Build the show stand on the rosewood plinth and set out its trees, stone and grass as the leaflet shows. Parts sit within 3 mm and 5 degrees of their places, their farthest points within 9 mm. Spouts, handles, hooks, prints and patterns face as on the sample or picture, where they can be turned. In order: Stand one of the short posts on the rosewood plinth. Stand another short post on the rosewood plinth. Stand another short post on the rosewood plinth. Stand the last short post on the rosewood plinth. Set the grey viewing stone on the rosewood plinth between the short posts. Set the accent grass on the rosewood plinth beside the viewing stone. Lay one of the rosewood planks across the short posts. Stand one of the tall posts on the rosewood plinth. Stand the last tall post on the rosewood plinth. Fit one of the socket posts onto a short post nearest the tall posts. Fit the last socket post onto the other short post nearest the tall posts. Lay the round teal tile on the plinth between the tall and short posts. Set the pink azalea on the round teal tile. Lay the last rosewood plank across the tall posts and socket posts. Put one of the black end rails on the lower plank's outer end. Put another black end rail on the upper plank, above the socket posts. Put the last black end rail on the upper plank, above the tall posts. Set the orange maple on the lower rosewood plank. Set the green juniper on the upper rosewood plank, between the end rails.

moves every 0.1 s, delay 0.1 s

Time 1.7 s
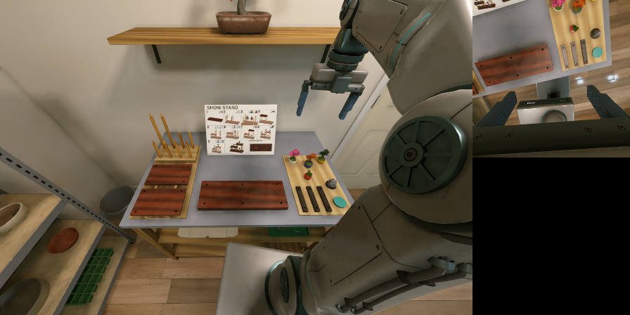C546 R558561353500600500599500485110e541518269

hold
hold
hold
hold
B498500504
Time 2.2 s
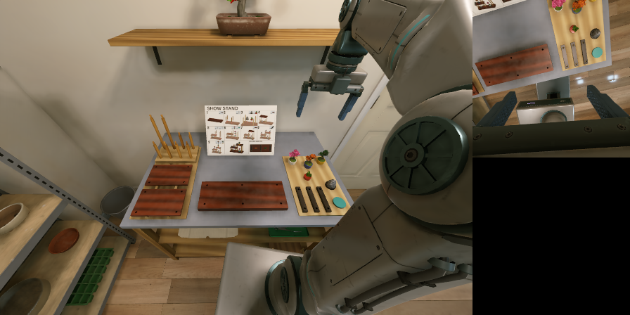C546 R558561353500600500599500485110e541517268

B493500512
B487500524
B481499535
B475499545
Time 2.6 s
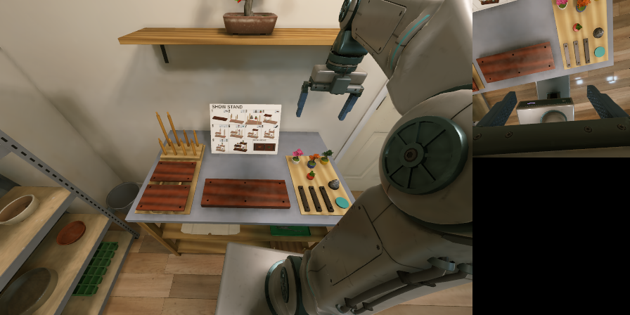C546 R558561353500600500599500485110e541517269

R499500499 B470499553
B466498560
B462498569
R499499500 B459497574
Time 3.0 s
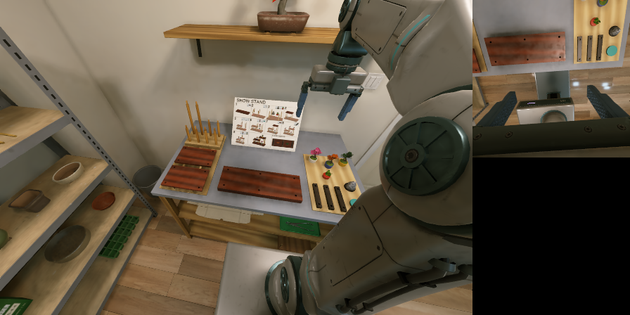C546 R557561353500600500599500485110e542517270

B456497578
B454496581
B453496582
B454496582
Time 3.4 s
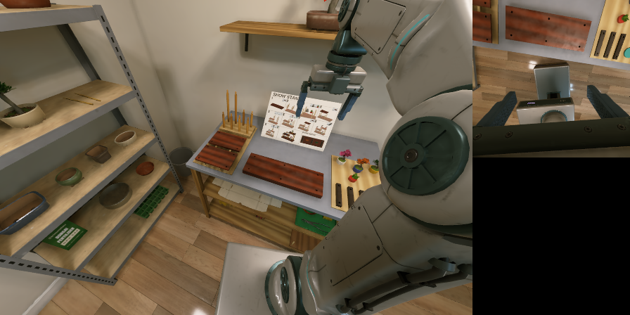C546 R557561353500600500599500485110e542517271

B455496580
B456496577
B458497573
B461497567
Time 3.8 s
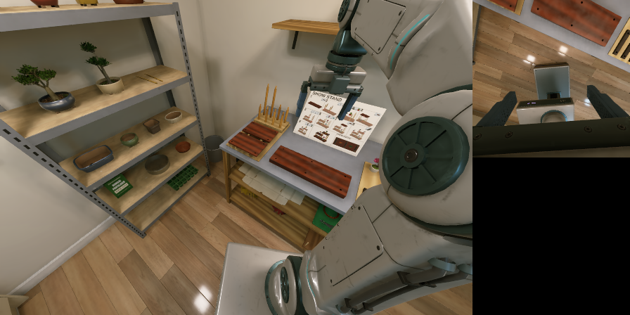C546 R557561353500600500599500485110e542517271

B464497562
B469498555
R501500500 B474498544
B479499535
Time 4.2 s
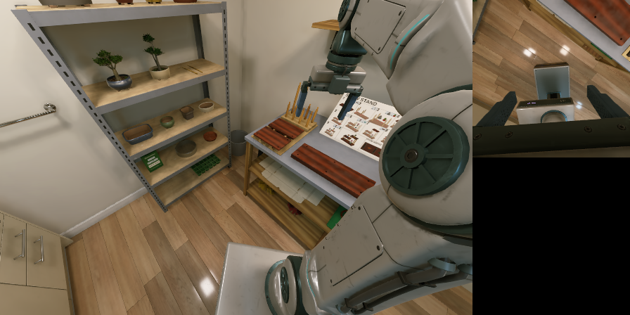C546 R557561353500600500599500485110e542517270

B485499526
B491499516
R502501501 B497499509
B507499511
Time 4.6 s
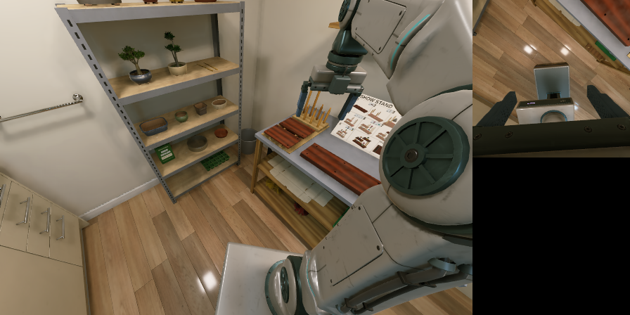C546 R558561353500600500599500485110e541517269

R501500500 B519500524
R499500502 B532500543
B543502560
R498500502 B553503569
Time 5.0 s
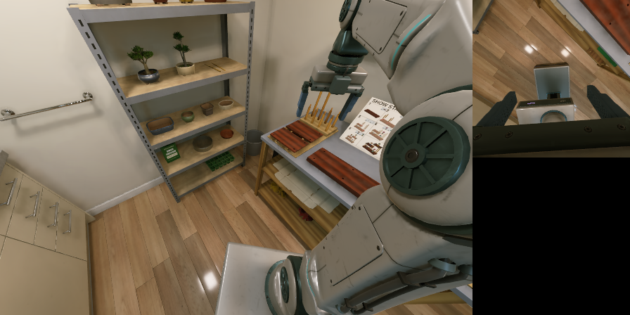C546 R558561353500600500599500485110e541517266

B559504577
B563505580
R499500500 B563505581
B562505578
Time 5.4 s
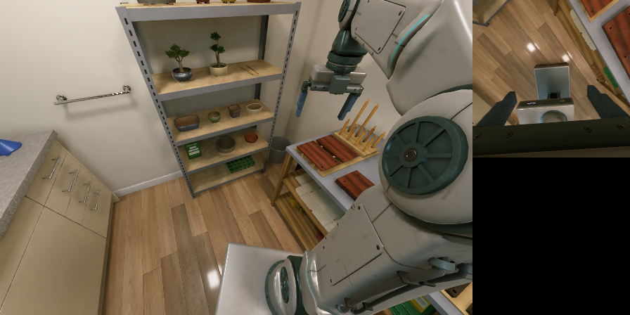C546 R557561353500600500599500485110e541517265

B557505571
B550504563
B541503549
B530503534
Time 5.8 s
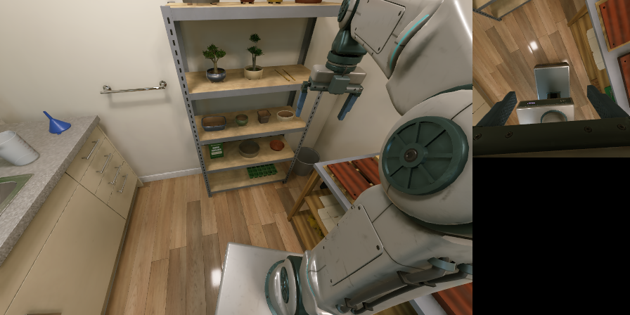C546 R557561353500600500599500485110e541517266

R501500498 B517502519
R501500498 B506502503
R502499497 B501502490
B502502483
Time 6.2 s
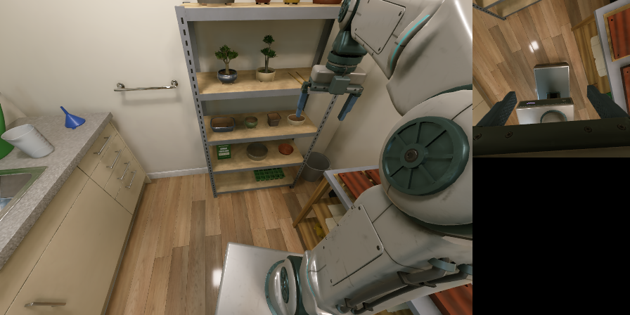C546 R558561353500600500599500485110e541517269

B506502476
B509502468
B511501458
R501500500 B513501450
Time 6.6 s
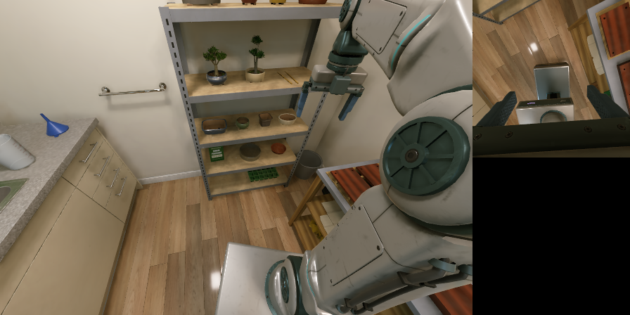C546 R558561353500600500599500485110e541517268

B515501443
B516501435
R501500500 B518500427
B519500421
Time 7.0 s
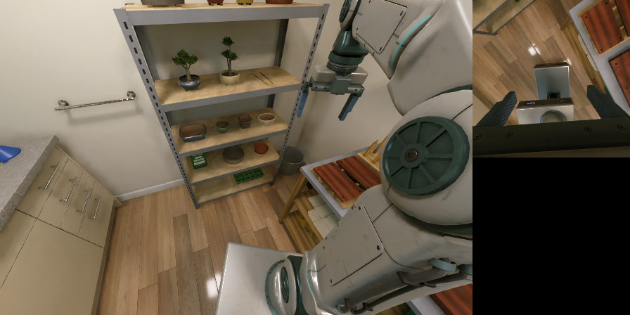C546 R558561353500600500599500485110e540517268

B521500416
B522499411
B523499406
B523499403
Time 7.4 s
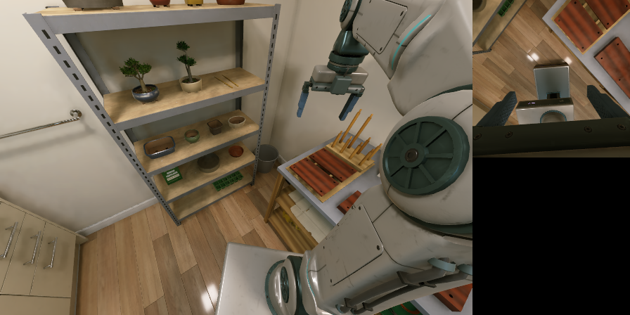C546 R558561353500600500599500485110e540517267

R501500500 B523498403
B524498402
B524498403
B524498405
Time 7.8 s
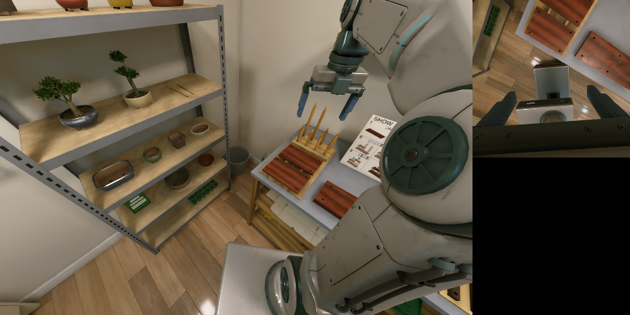C546 R558561353500600500599500485110e540517267

B523498407
B523498411
B522498415
B520498420
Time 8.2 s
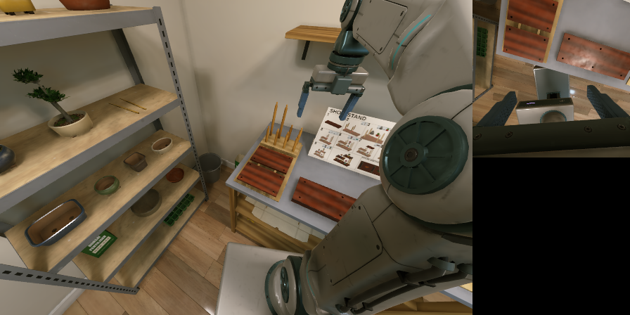C546 R558561353500600500599500485110e540517267

B518498425
B517498433
B516498441
R499500500 B514499449
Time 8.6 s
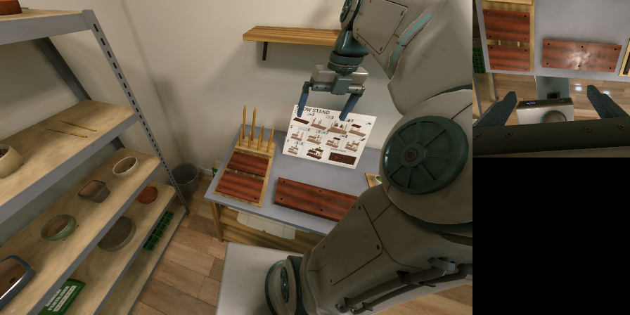C546 R558561353500600500599500485110e540517268

B512499458
B509499466
B507499474
B505499483
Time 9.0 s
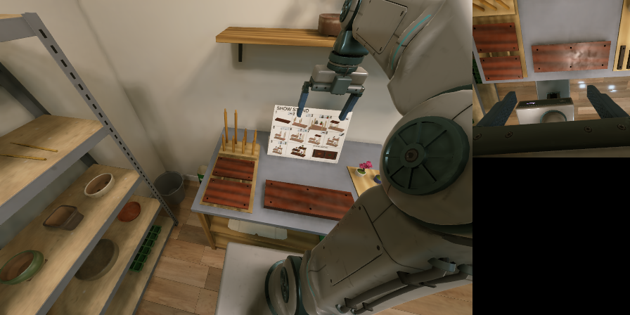C546 R558561353500600500599500485110e541517268

R499499500
hold
hold
hold
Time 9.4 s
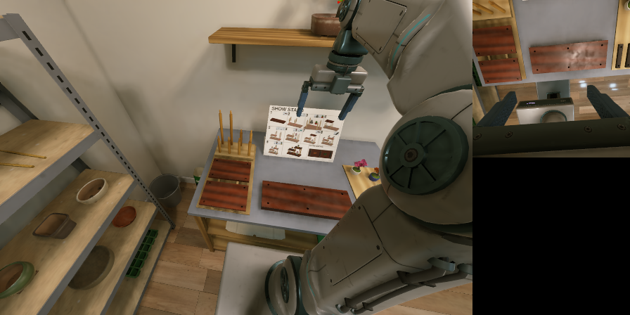C546 R558561353500600500599500485110e541517269

hold
hold
hold
hold
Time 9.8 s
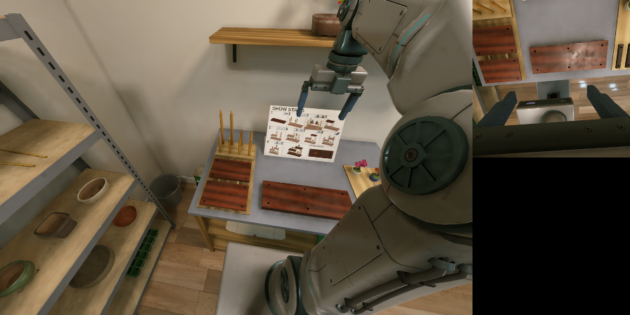C546 R558561353500600500599500485110e541517269

R496507506499498501500 B500500500
R492515514499496501500
R486525524498493501500
R482532531498490502460
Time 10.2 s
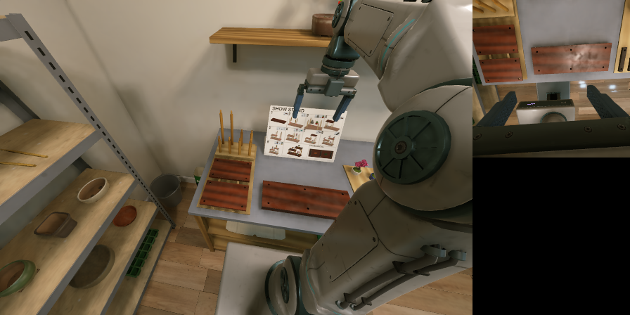C546 R556565357499600499599501489110e541517271

R479537535498489503460
R478539537498488502460
R477540537498488502463
R476540537499489502500
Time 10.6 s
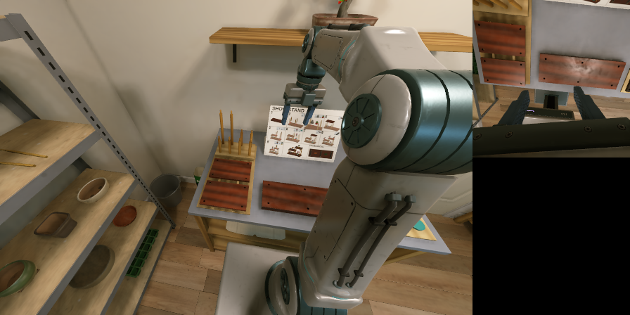C546 R547580371497600494600504506054e541520285

R477541537500489501500
R477541536500489501500
R477541536500489501500
R477541536501489500500
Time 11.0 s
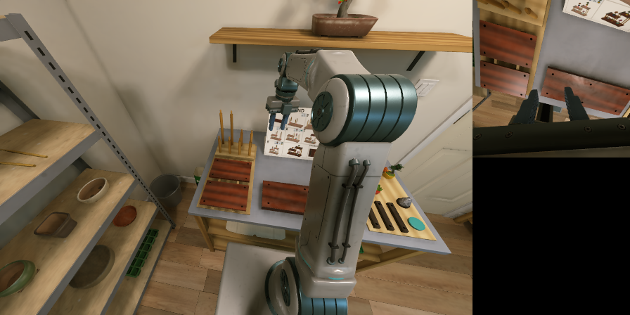C546 R537598387496600492597506522040e539526302

R477541536502489500500
R476541535503490500500
R477542536503490499500
R477542535503490499500
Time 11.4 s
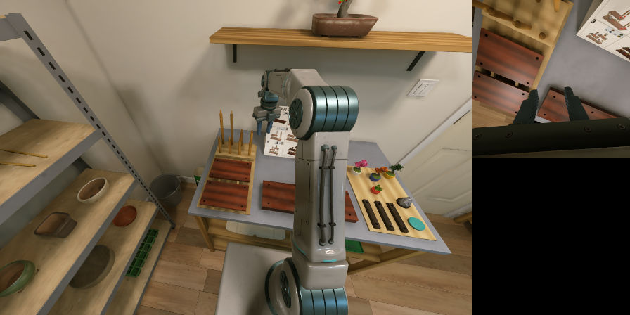C546 R527615402497600494593505536040e537537318

R478540534504490499500
R481536530504491499500
R485527523503493499500
R490519516502496500500
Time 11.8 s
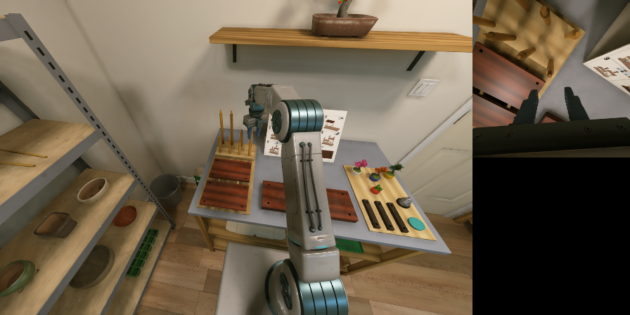C546 R518631415499600498587502549040e532550331

R495509508502498500500
hold
hold
hold
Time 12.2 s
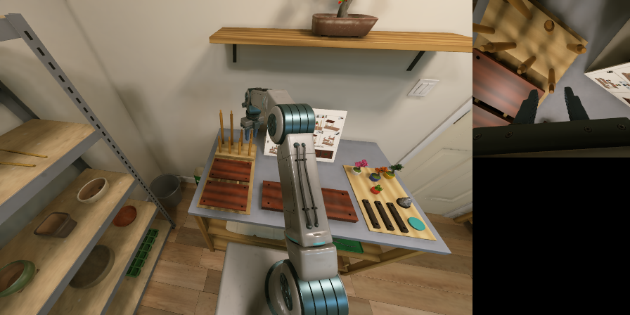C546 R516635418500600500586500552040e530554335

hold
hold
R500509500
R500518500500500500488
R500527501
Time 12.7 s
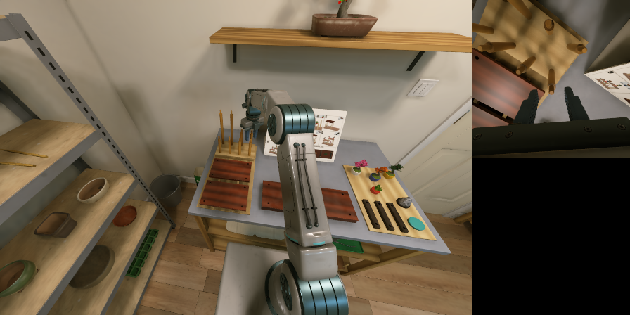C546 R516637418500600500586500552038e530554335

R500531501
R500532500
R500529499
R500523500
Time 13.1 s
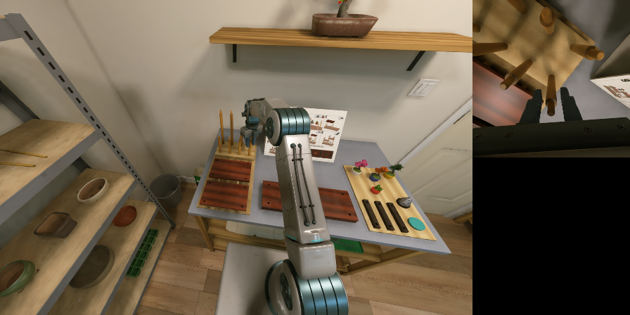C546 R516650418500600500586500552028e530559338

R500519500
R500512500
hold
hold
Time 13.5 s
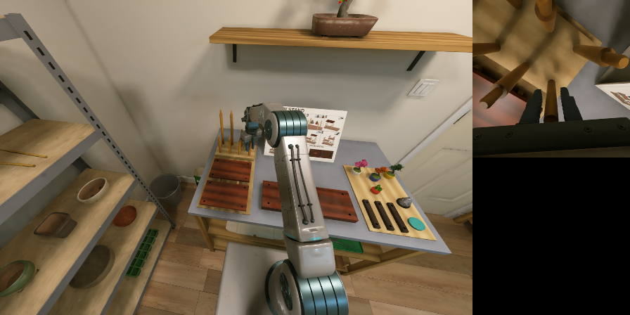C546 R516657418500600500586500552028e530562340

R501499500500499500472
hold
hold
hold
hold
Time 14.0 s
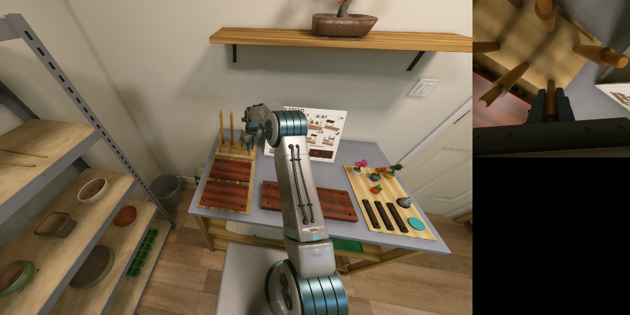C546 R516656418500600500585500552015e530562340

hold
R500490500
R500479499
R504471496500502500500
R510472491500505500500
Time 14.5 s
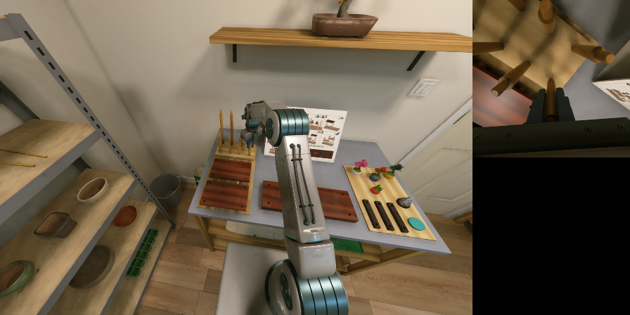C546 R516651418500600500585500552015e530560339

R522480481499510501500
R534489471498515501500
R543494464497518501500
R545495461497520502500
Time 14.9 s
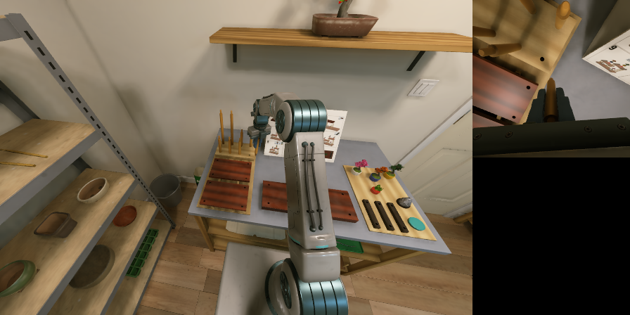C546 R527644409499600499593502537015e534550332

R545495459498520501500
R546496459498520500500
R546497459498520500500
R546498459499520500500
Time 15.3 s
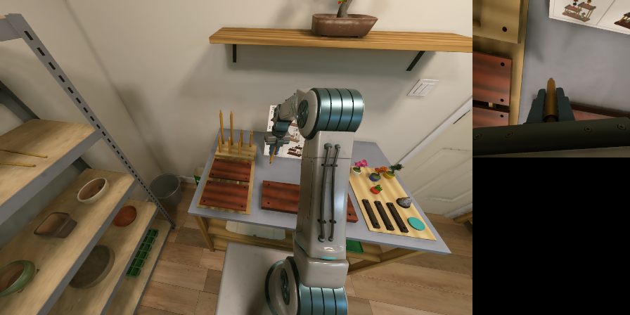C546 R546642392496600497600504509015e542539321

R545498459500520500500
R545498459500521499500
R545499459500521498500
R545499459500520497500
